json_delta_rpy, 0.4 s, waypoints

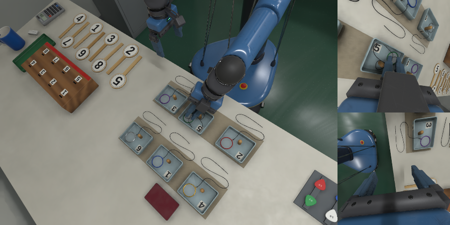R 451 65 134, 3 5 -100, 97 24 4, 94. L 551 281 31, 53 -22 -82, 38 -80 46, 12. Camera 686 550 699, -11 -44 -89, -77 61 -20

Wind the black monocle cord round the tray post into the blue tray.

{"left": {"position": {"x": -5.5, "y": 2.6, "z": 29.8}, "rotation": {"roll": 0.4, "pitch": -0.3, "yaw": 0.0}, "grip": 0.25}}
